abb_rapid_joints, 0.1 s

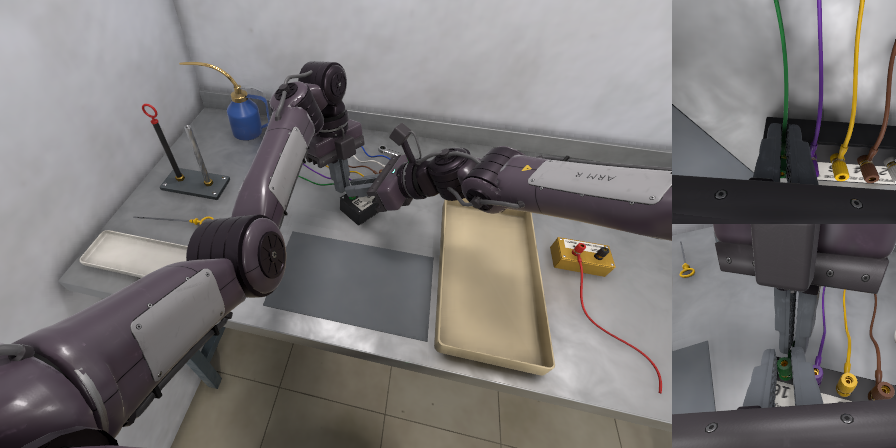R joints 94 15 -128 70 4 21 -85, 639 99 70, 24 80 -55, 96 -28 0, 13. L joints 59 -9 18 40 -27 -108 79, 659 129 52, -16 -21 -96, 80 -60 0, 5. Torso joints 683. Camera 133 18 569, 62 15 -77, 23 -97 0
T_ROB_R: MoveAbsJ [93.9,15.1,-127.5,69.9,3.7,20.7,-85.3], vmax, fine, tool0;
T_ROB_R: g_MoveTo 13.1;
T_ROB_L: MoveAbsJ [58.7,-9.1,18.2,40.0,-26.6,-108.1,78.5], vmax, fine, tool0;
T_ROB_L: g_MoveTo 5.0;
Set_torso [682.5];

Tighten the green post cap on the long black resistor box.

T_ROB_R: MoveAbsJ [94.8,17.4,-125.0,80.3,-0.9,0.3,-79.0], vmax, fine, tool0;
T_ROB_R: g_MoveTo 8.4;
T_ROB_L: MoveAbsJ [58.7,-9.1,18.1,40.1,-26.6,-108.1,78.5], vmax, fine, tool0;
T_ROB_L: g_MoveTo 4.8;
